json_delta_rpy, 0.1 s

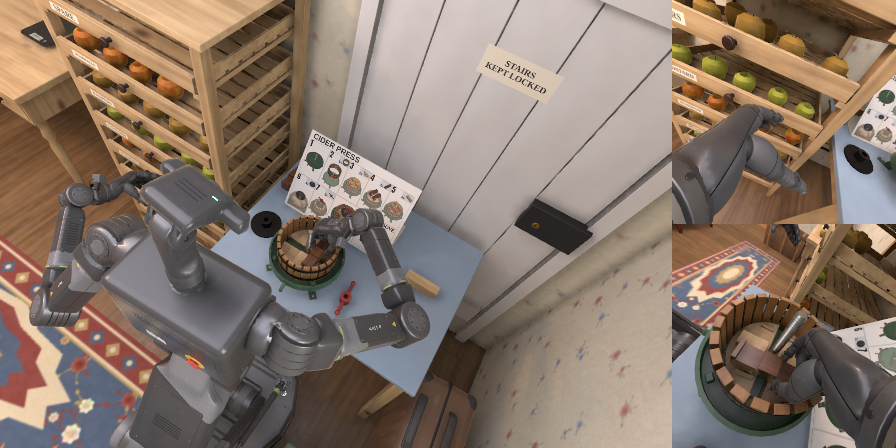R 406 -103 113, -21 0 -98, 10 99 -2, 19, tips 15 24 124, 15 71 126, 6 45 63, -10 43 55, -22 42 51. L 281 436 145, 41 -71 -57, -86 -50 0, 96, tips 15 12 123, 21 -106 124, 4 -106 125, -13 -107 122, -28 -104 102. Base. Camera -195 -322 1225, 53 17 -83, 47 -87 13

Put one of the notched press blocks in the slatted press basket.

{"right": {"grip": 0.23, "thumb": {"thumb_x": 0.0, "thumb_y": -1.3, "thumb_z": 0.0}, "index": {"index_x": 0.0, "index_y": 1.7, "index_z": 0.0}}}
